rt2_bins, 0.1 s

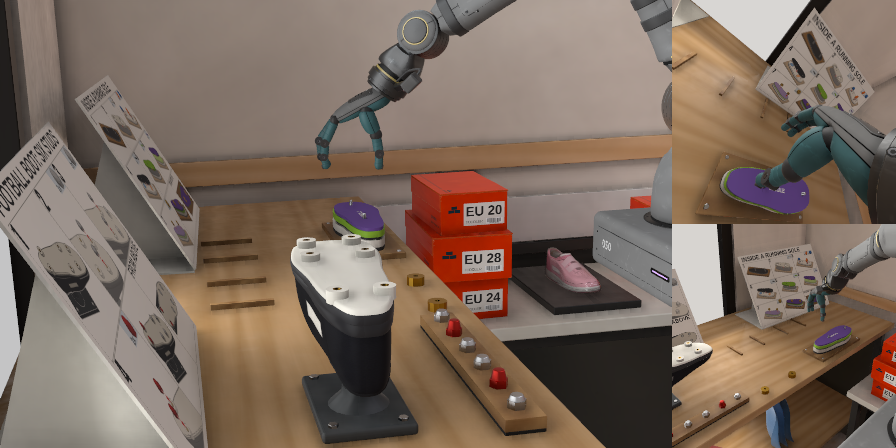R 523 -191 148, 2 1 -100, 94 -34 1, 68, tips 13 -1 105, 18 79 105, 3 80 105. Base. Camera 783 1210 396, -16 -96 -23, -98 17 -3

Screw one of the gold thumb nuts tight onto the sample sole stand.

0 130 140 128 128 129 113 40 128 128 128 128 128 128 128 128 128 128 128 128
